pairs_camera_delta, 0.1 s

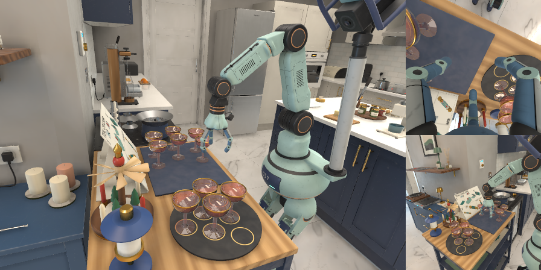R 47 49 993, -6 93 37, 21 38 -90, 90, tips 0 -53 147, 45 26 147, -46 26 147. Base. Camera 585, 6 -92 -38

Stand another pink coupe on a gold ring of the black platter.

position x=-13 y=-20 z=+47 rotation rx=+0.0 ry=+8.7 rz=+3.8 grip=+1 thumb thumb_x=+0 thumb_y=+0 thumb_z=+0 index index_x=+0 index_y=+0 index_z=+0 middle middle_x=+0 middle_y=+0 middle_z=+0
